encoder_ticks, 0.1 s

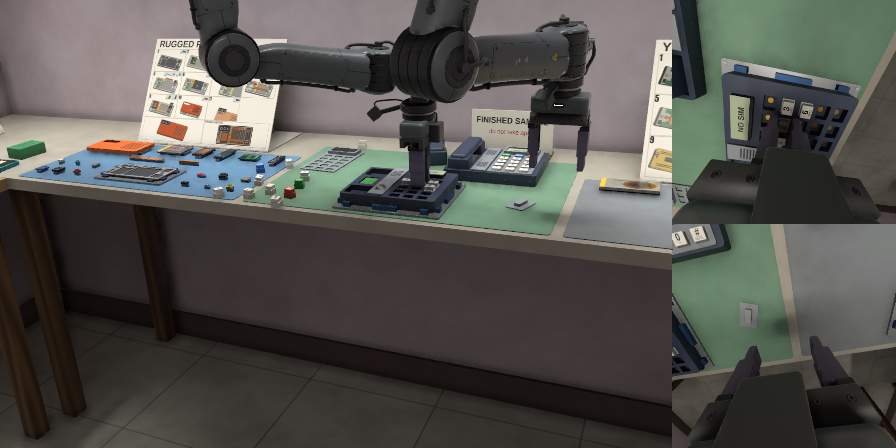R joints -22 -12 25 116 -33 -92 5, 272 -310 101, 0 0 -100, 0 -100 0, 71. L joints 3 1 -47 84 -29 -84 -14, 294 -45 41, 1 -1 -100, -100 0 -1, 19. Torso joints 575. Base. Camera -986 -480 494, 83 41 -38, 42 -91 -6
1799,1908,2333,3373,1668,1005,2109,71,2081,2064,1519,3003,1716,1095,1885,19,575,0,0,2048

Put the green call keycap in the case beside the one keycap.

1799,1908,2333,3373,1668,1005,2109,71,2076,2062,1525,3014,1713,1085,1883,19,575,0,0,2048
